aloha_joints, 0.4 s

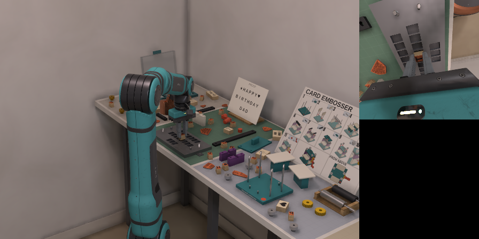R joints -19 -10 122 0 68 -50, 508 153 844, 0 0 -100, -93 37 0, 19. Camera -1311 -1061 1904, 75 51 -41, 56 -83 0
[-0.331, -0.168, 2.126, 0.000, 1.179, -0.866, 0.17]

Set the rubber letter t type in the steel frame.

[-0.330, -0.161, 2.146, 0.000, 1.151, -0.867, 0.00]
